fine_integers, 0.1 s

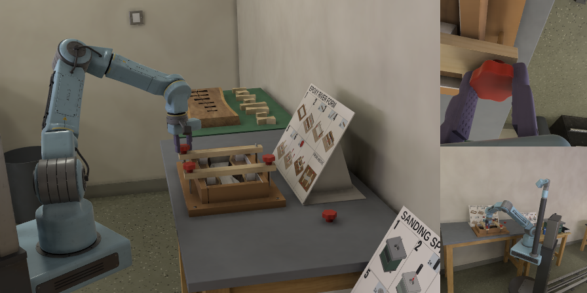R 537 120 111, 0 0 -100, -99 14 0, 32. Base. Camera -559 -1313 693, 63 71 -31, 74 -67 -5
53720,11961,11137,-20645,23652,73,3245,0,0,0

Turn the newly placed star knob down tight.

53981,12632,11137,-15272,27420,64,18,-3,-8,-2
